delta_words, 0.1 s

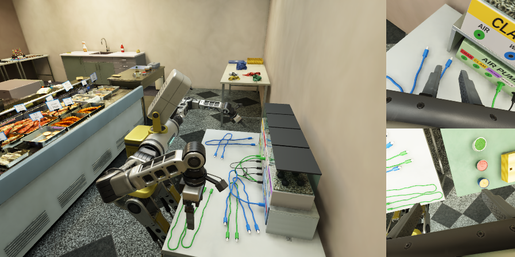R -2 549 512, 0 100 0, -24 0 -97, 110. L 364 721 1479, 68 72 16, 22 0 -98, 32. Base. Camera 911, -1 45 89, 100 2 0

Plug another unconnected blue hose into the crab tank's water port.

R right 0 L right 18 down 35 away 37 cw 1 tipleft 1
